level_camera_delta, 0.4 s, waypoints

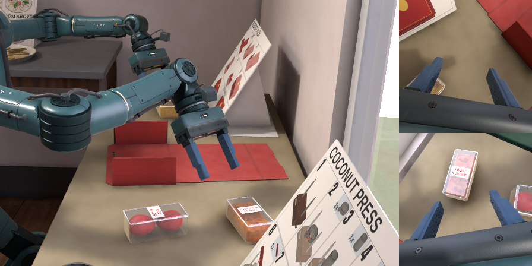R 55 471 1050, 42 78 -46, -73 -2 -69, 76. L -94 472 1583, 40 82 -40, -71 0 -70, 73. Base. Camera 574, 1 35 94, 100 -3 0

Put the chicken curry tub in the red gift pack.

R551498453498542496509 L505499565500542500508 B500500500
